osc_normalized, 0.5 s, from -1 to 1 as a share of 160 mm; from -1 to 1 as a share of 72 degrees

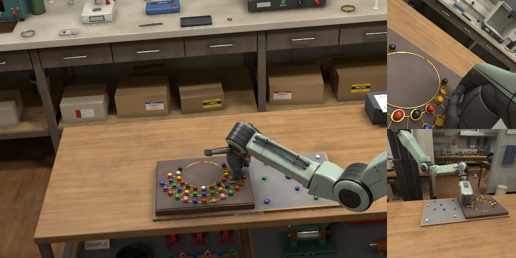R 709 286 46, 1 1 -100, 91 -42 0, 0, tips 22 48 127, 25 63 129, 8 52 87, -14 49 77. Camera -638 890 1216, 78 -28 -56, -38 -92 -7

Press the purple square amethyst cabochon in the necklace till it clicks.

[-0.005, -0.002, -0.019, 0.000, 0.000, 0.000, 1.00, 0.000, 0.000, 0.000, 0.000, 0.000, 0.000, 0.001, 0.003, -0.042, 0.000, 0.007, -0.031]
